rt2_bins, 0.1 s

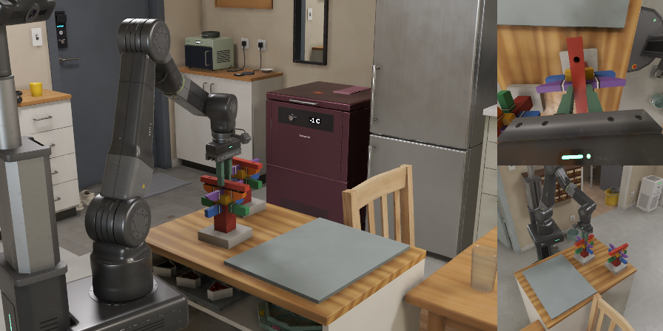R 484 165 187, 0 0 -100, -96 -26 0, 21. Base. Camera -535 -1278 770, 58 76 -29, 79 -61 -1

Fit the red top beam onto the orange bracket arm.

0 129 129 126 128 128 128 232 128 128 128
